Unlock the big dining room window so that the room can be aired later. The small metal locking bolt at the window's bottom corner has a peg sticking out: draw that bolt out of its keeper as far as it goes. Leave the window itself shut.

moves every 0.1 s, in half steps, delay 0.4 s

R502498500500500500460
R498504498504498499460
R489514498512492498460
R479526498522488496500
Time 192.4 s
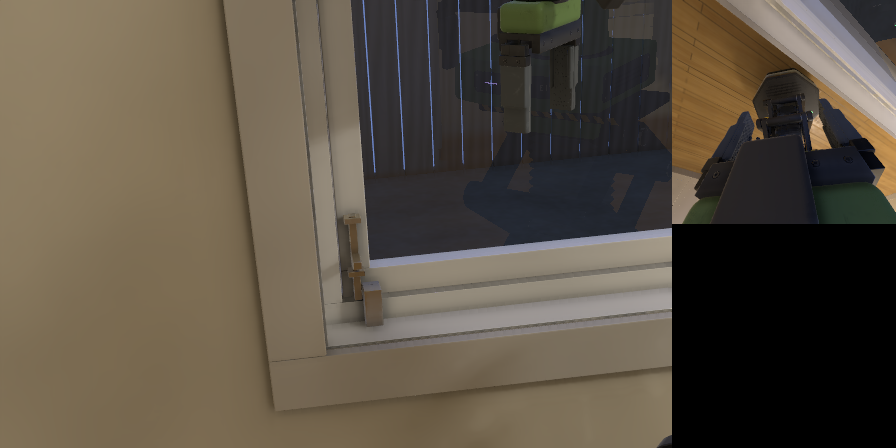C522 R553568489500600500564500577094e589467454

R471536497528484497460
R467540496532482496460
R465540496533480494500
R463540496535480494500
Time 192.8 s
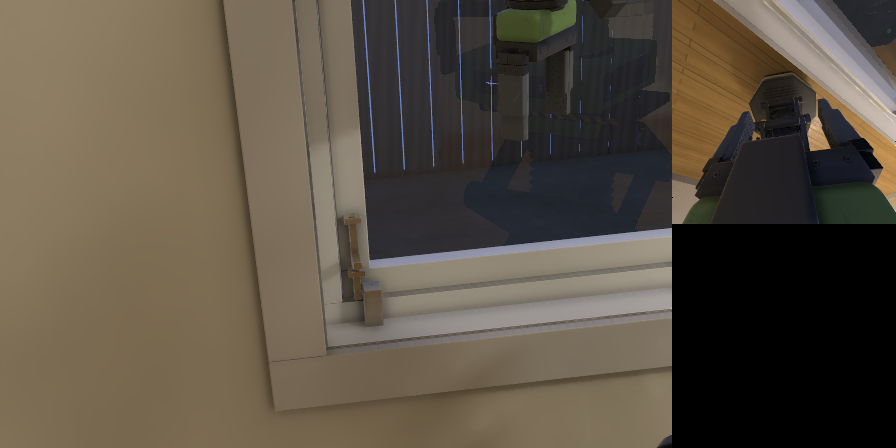C522 R551570489501600506561495579084e587467454

R463540496536480496500
R461540499534480496500
R464540500534480496500
R462540501534480496500
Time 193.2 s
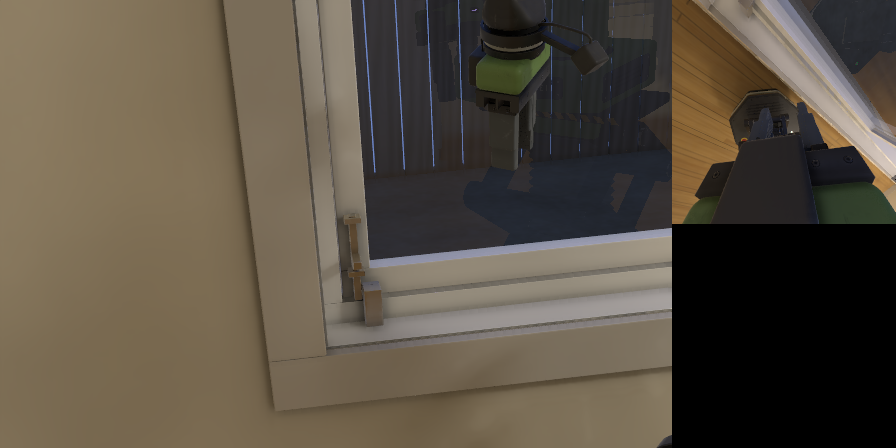C522 R544579489503596528550475583037e577471451

R462538501534480496500
R460536503536482496500
R460536503536482496500
R460538503533480494500
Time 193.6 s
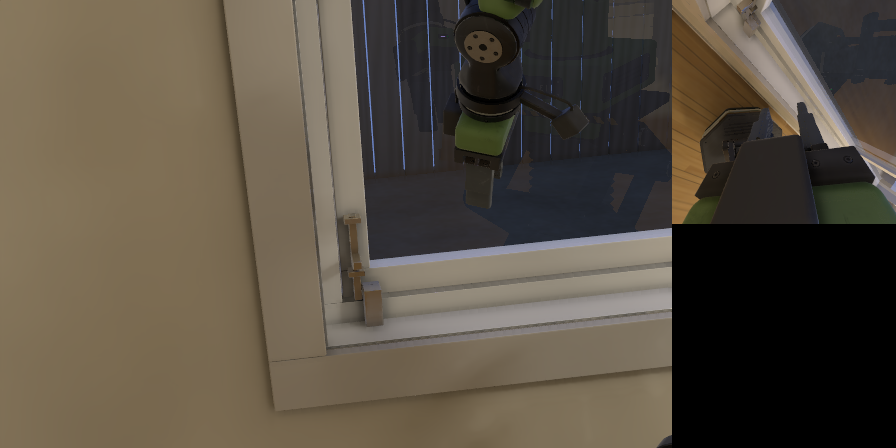C522 R535588488501586550537453580037e562479446

R460538505533480494500
R459536507534480496500
R459534509534480496500
R457534512534480496500
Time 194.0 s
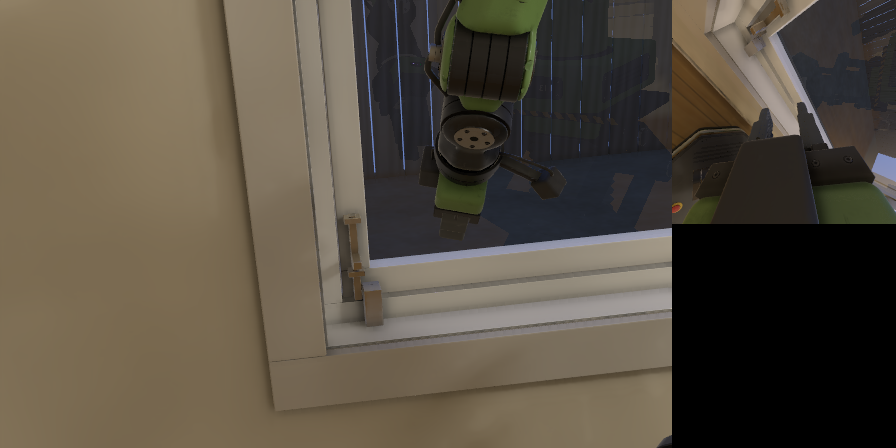C522 R527596489496572570524433570037e547494438

R458534514534480496500
R458534516536480496500
R458532518536480496500
R457530522534480496500
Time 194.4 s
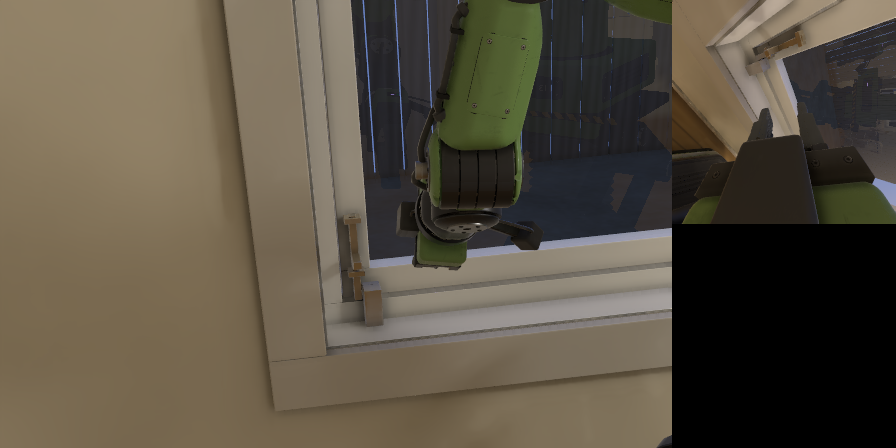C522 R518604491488554583511417555037e537514428

R458526528534480496500
R464522529530482497500
R472516525524484498500
R483508517516488497500
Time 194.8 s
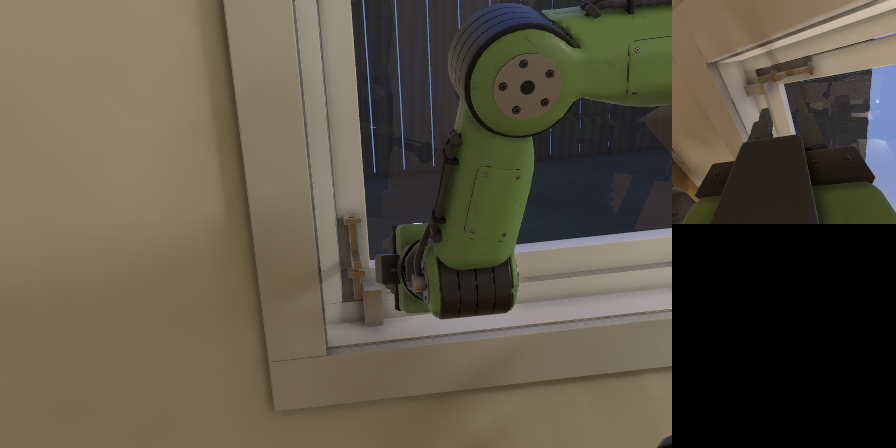C522 R508612494477533592501406534037e533537420

R493502507508494499500
hold
hold
hold
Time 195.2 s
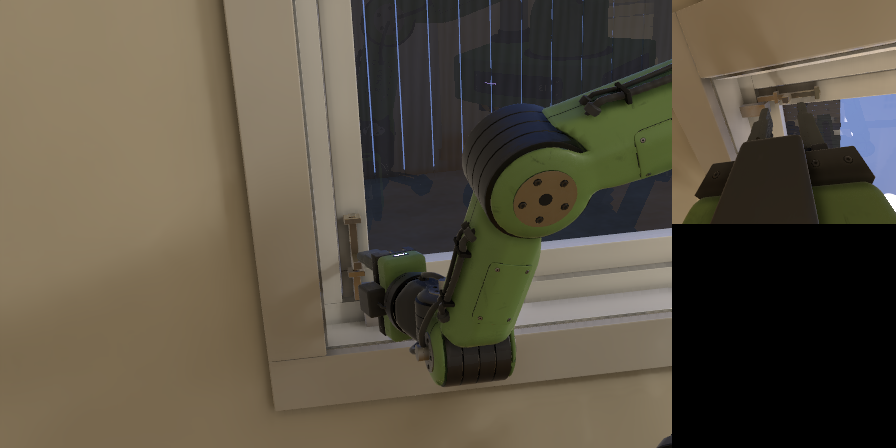C522 R501616500467516593496401515037e536558419

hold
R502496502
R505496503
hold
R502496502
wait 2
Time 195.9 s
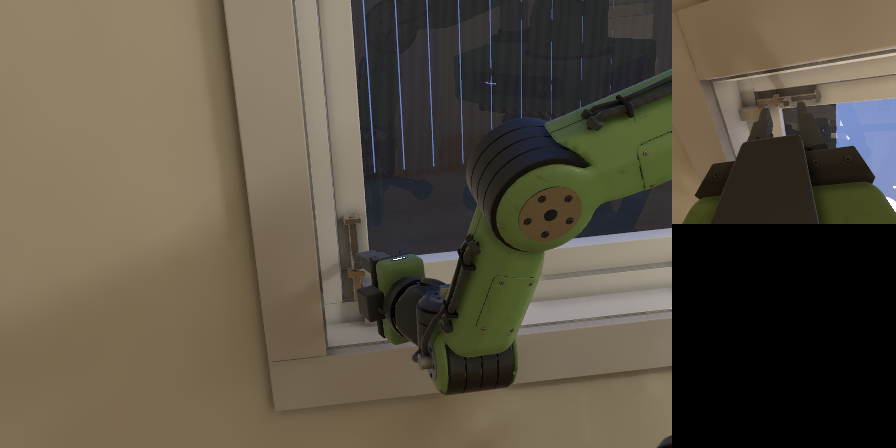C522 R501617500465514593495401513037e536561419

R495498519
R488498537
R485500543
R486500537
R490498526
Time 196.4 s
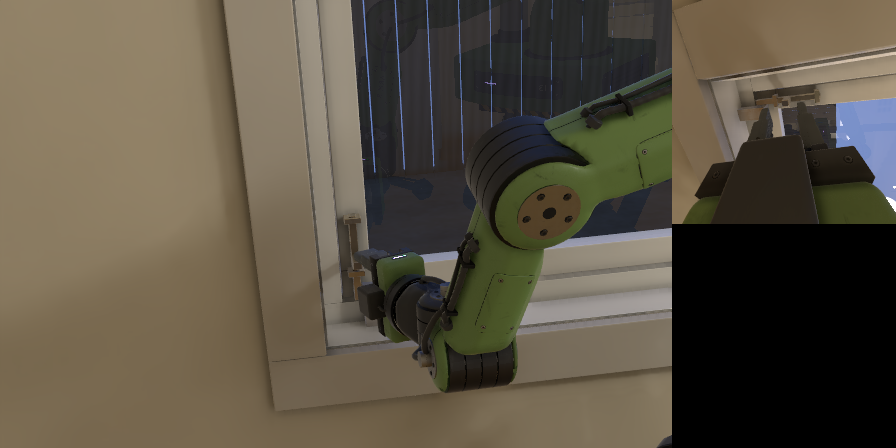C522 R501616500466514593495401513037e536560419

R495498517
hold
hold
hold
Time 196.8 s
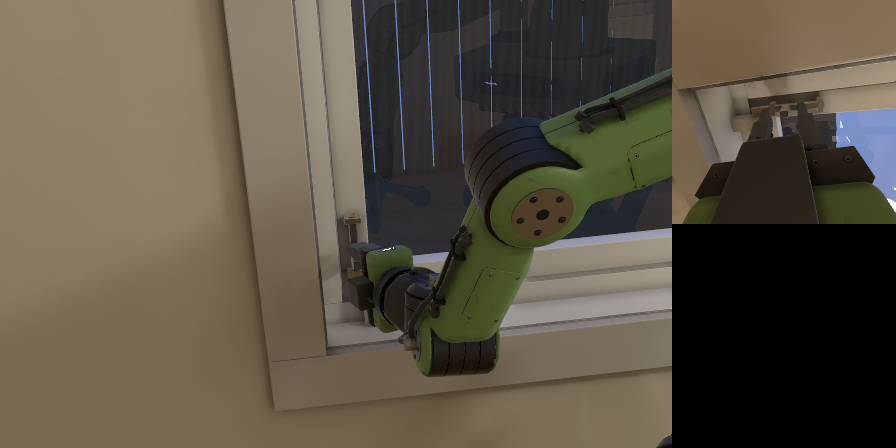C522 R498617508466514593495401513037e537562425

R502496500500500502463
hold
hold
hold
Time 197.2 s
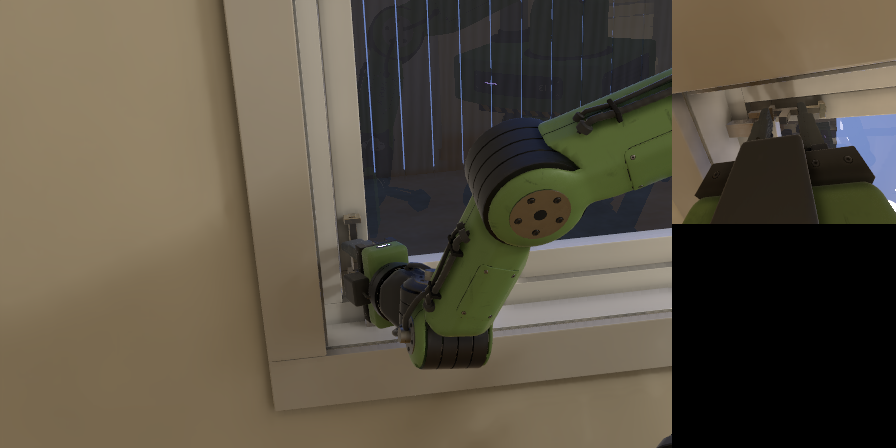C522 R497617511466514593495401513037e537563426

hold
hold
hold
hold
hold
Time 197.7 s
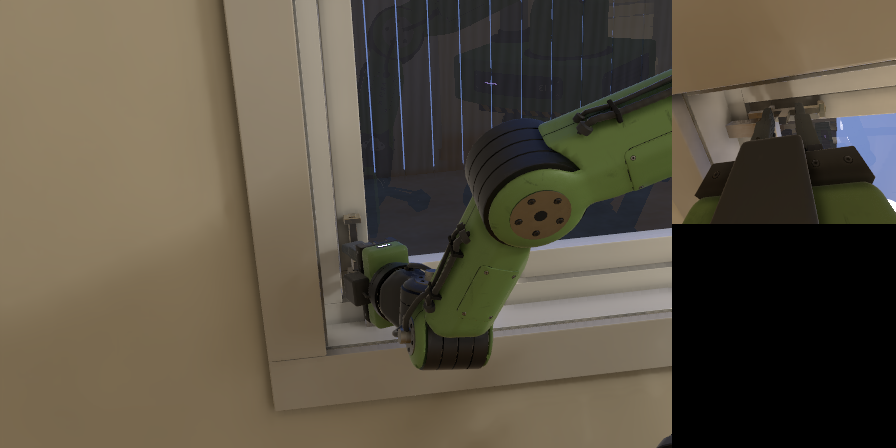C522 R497617511465513593496401513024e537563426

hold
hold
hold
R502496500
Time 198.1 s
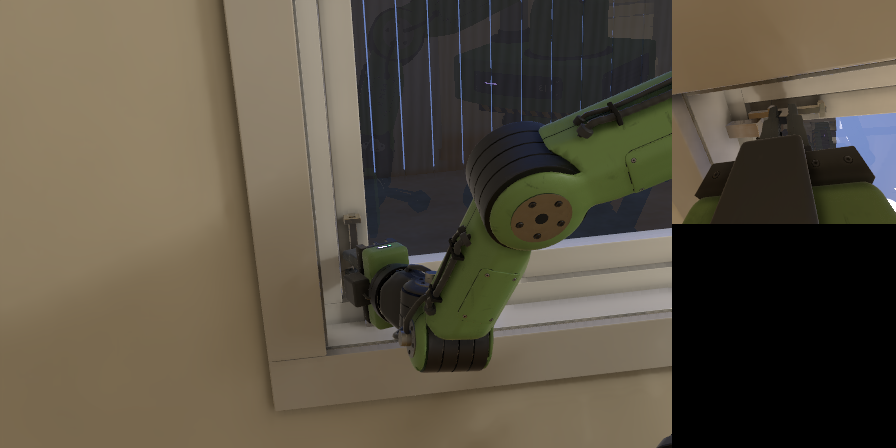C522 R497617511465513593496401512014e537564426

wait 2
R502492500
R502488500
R502484500
R502484500
R502484500
R502486500
R502484500
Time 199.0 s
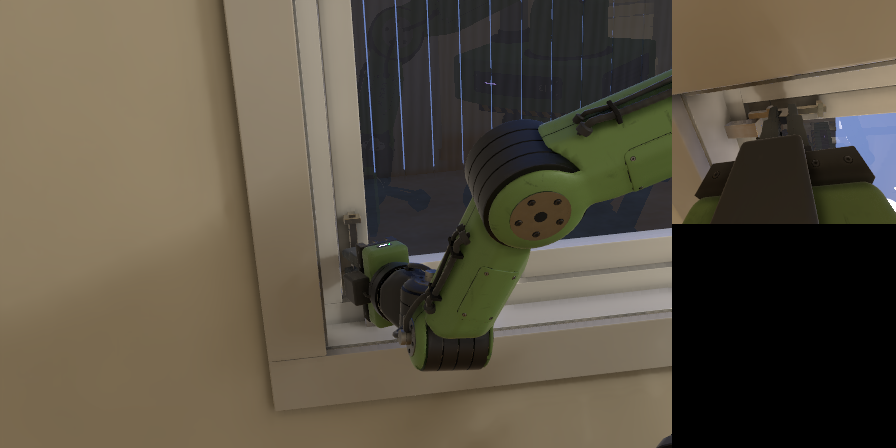C522 R497616511465513593496401512014e537563426

R502484500
R502484500
R502484500
R502484500
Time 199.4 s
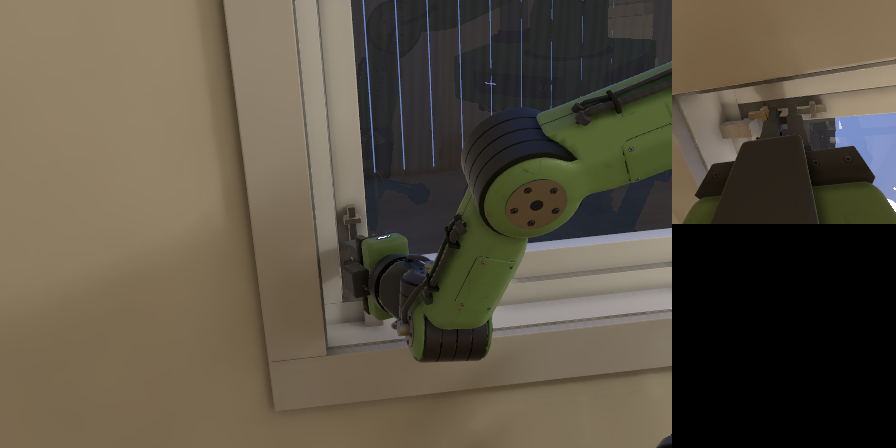C522 R497613511465513593496401512014e536560426

R502484500
R502486500
R502488500
R502490500
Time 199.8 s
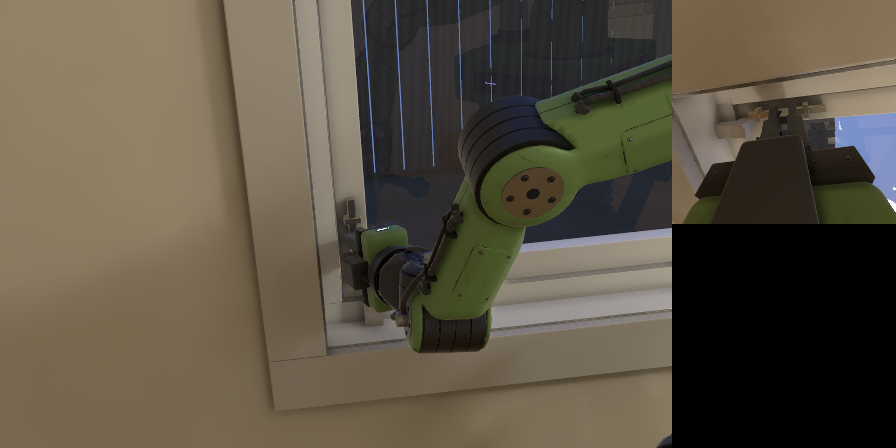C522 R497611511465513593496401512014e535558425

R502488500
R502486500
R502494500
hold
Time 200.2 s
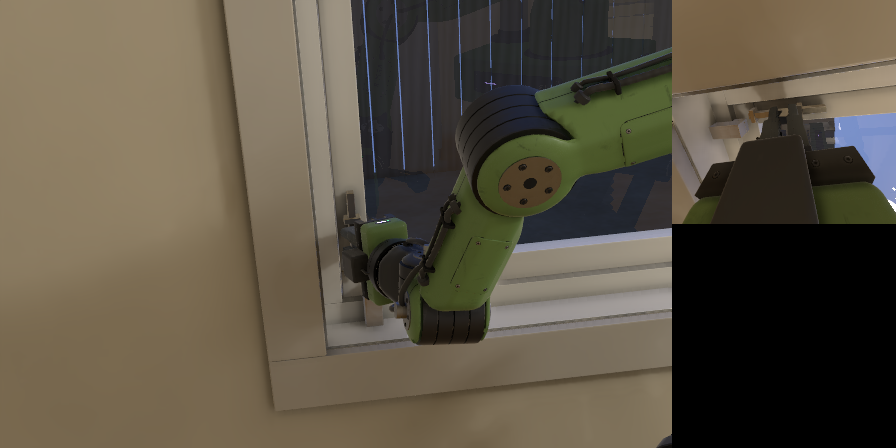C522 R497609511465513593496401512014e535555425

hold
hold
hold
hold
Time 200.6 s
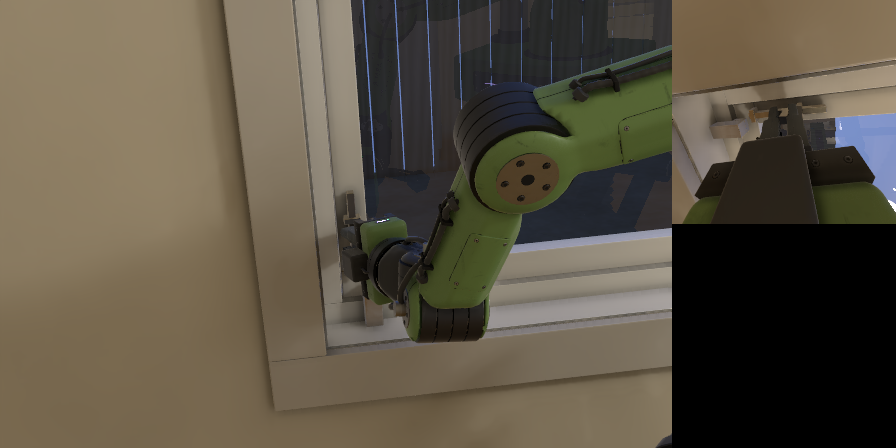C522 R497609511465513593496401512014e535555425

hold
hold
hold
hold
R502496500500500500516
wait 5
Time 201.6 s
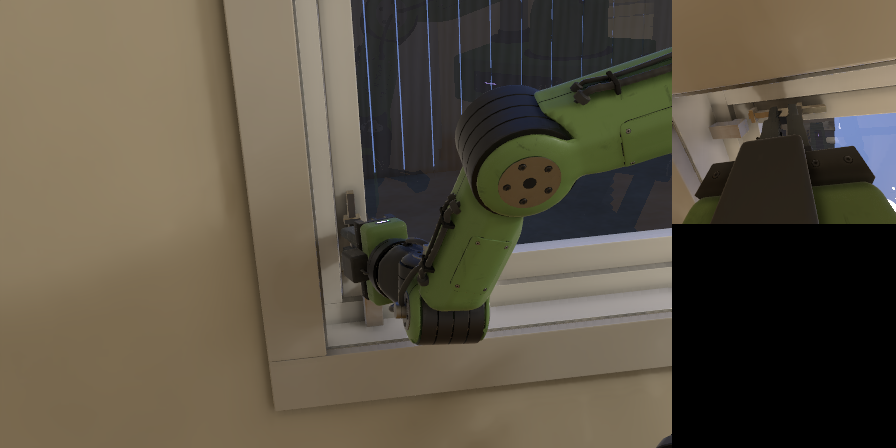C522 R497609511465512593496401512014e535555425

R504502499
R511498482
R517494460498500498527
R525488435
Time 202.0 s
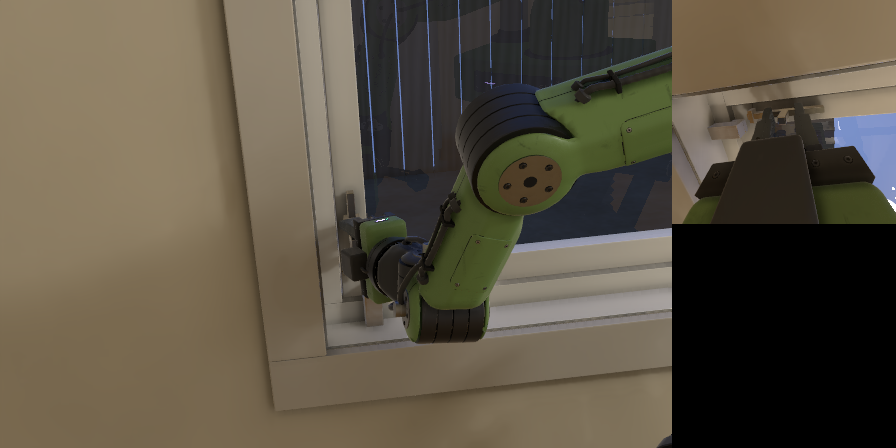C522 R497608510465512593496401512030e535555425

R532484419
R535486421
R529488434e509492439
R519492458e510496452
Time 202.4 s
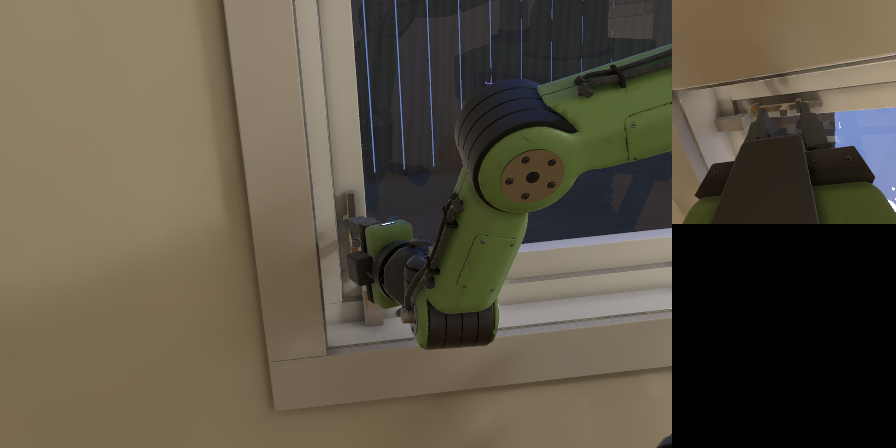C522 R499608505465514593495401513051e534554422

Re506500475
hold
hold
hold
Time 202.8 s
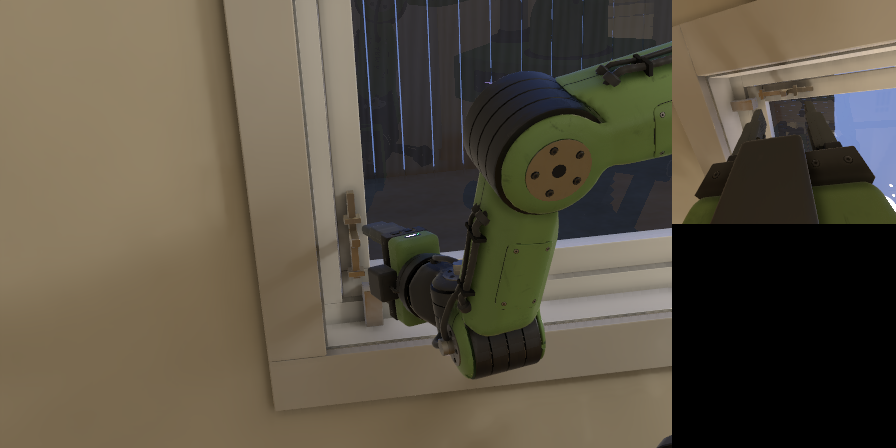C522 R504606489465514593495401513057e535549410

R502496500
hold
hold
hold
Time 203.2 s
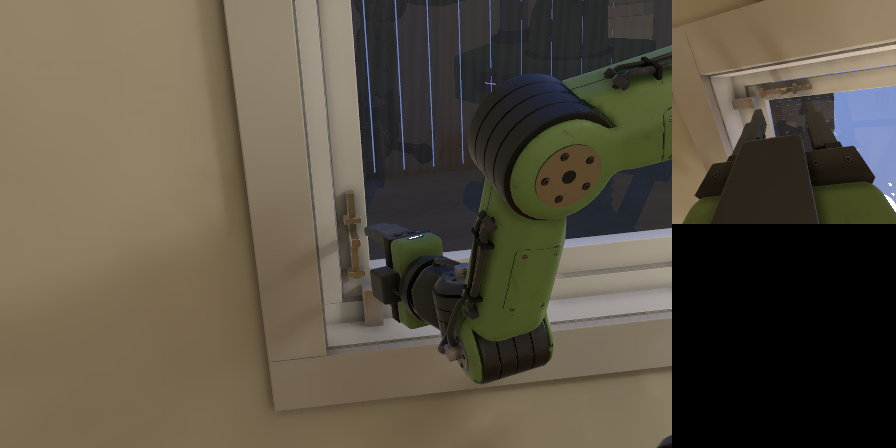C522 R505606489465514593495401513057e536549407

hold
hold
hold
hold
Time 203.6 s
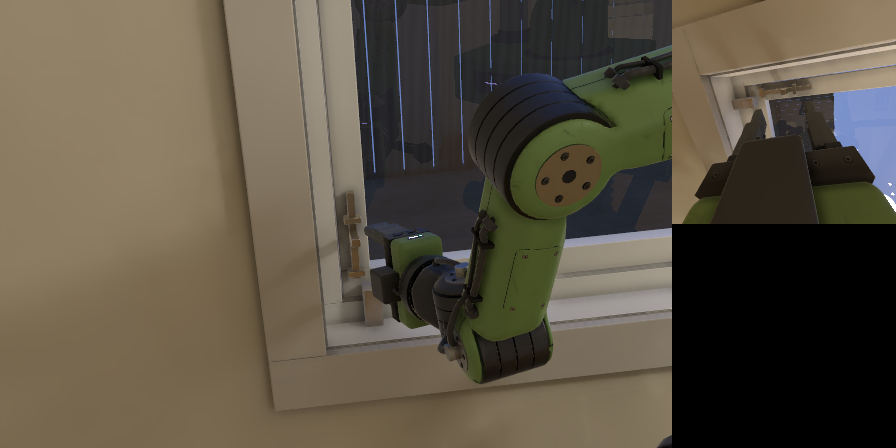C522 R505606489465514593495401513057e536549407

hold
hold
hold
hold
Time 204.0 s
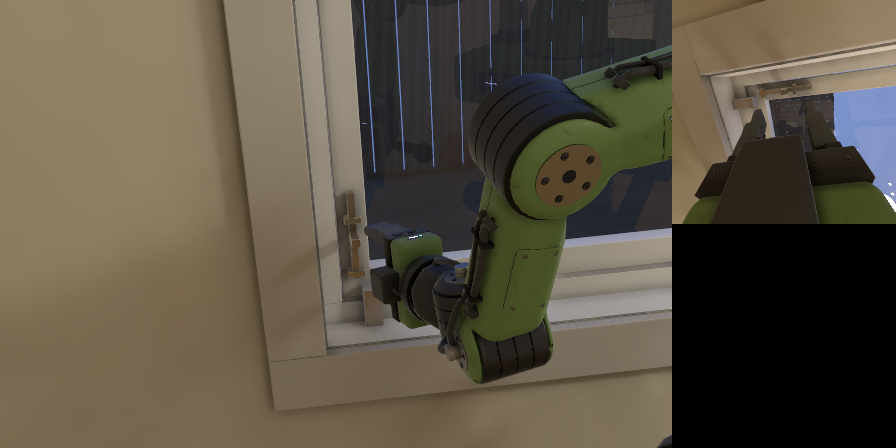C522 R505606489465514593495401513057e536549407

done
